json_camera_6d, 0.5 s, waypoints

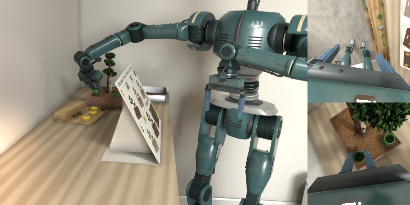R -295 -72 1575, 18 62 76, 93 15 -35, 32. L 242 29 1068, -5 96 26, -81 -20 55, 110. Base. Camera 1317, 5 -96 -26
{"right": {"position": [-0.295, -0.072, 1.575], "rotation": [0.328, -0.769, 0.549, 0.927, 0.148, -0.345], "gripper": 0.032}, "left": {"position": [0.242, 0.029, 1.068], "rotation": [-0.584, 0.185, -0.790, -0.810, -0.197, 0.553], "gripper": 0.110}, "base": [0.000, 0.000, 0.000]}

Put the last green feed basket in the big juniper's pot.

{"right": {"position": [-0.296, -0.052, 1.580], "rotation": [0.328, -0.768, 0.550, 0.927, 0.149, -0.345], "gripper": 0.044}, "left": {"position": [0.242, 0.029, 1.068], "rotation": [-0.584, 0.185, -0.790, -0.810, -0.197, 0.553], "gripper": 0.110}, "base": [0.000, 0.000, 0.000]}
